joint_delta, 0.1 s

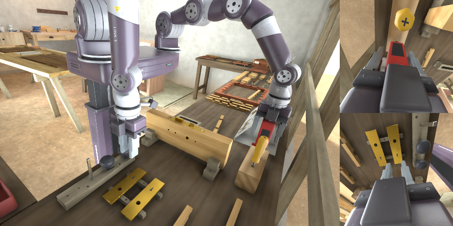R joints 19 -3 84 99 -43 0 115, 243 -253 152, 0 -1 -100, -100 1 0, 28. L joints -9 70 0 70 0 40 -80, 568 110 165, 1 0 -100, -100 -2 -1, 68. Torso joints 853. Base. Camera 564 -549 504, -47 75 -45, 82 56 7

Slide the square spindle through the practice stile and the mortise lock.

R500499501500500500500500 L501471498517501513498500
